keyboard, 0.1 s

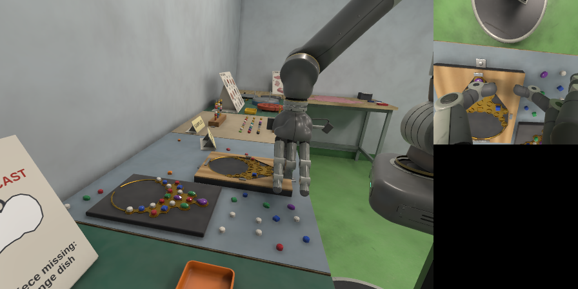R 205 284 604, -1 100 -2, -17 -2 -98, 30, tips 0 -29 160, 30 125 157, 0 25 160, -30 124 158. Base. Camera 1134, 2 33 94, 100 -5 0

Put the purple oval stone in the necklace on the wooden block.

> a2 f1 s24 k1 e6 j1 x1
